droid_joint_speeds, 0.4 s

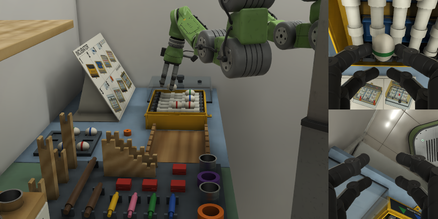R joints 20 -25 96 44 117 151 -69, 450 -332 988, 0 0 -100, -97 24 0, 34, tips 18 -25 147, 18 25 147, -18 25 147, -18 -25 146. L joints -28 -4 81 28 31 -125 20, 536 20 954, 17 15 -97, -66 75 1, 26, tips 19 21 147, 18 -21 147, -18 -13 144, -18 13 144. Torso joints 737. Base. Camera -457 1001 1363, 67 -65 -34, -70 -71 -2

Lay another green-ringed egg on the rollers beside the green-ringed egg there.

[0.00, -0.01, 0.00, 0.00, 0.00, 0.00, 0.00, 0.73, 0.000, 0.000, 0.000, 0.000, 0.000, 0.000, 0.000, 0.000, 0.000, 0.000, 0.000, 0.000, -0.15, 0.17, -0.18, -0.10, -0.08, 0.12, 0.10, 0.92, 0.000, -0.003, -0.001, 0.000, 0.003, -0.002, 0.000, 0.000, 0.000, 0.000, 0.000, 0.000, 0.000, 0.000, 0.000, 0.000]
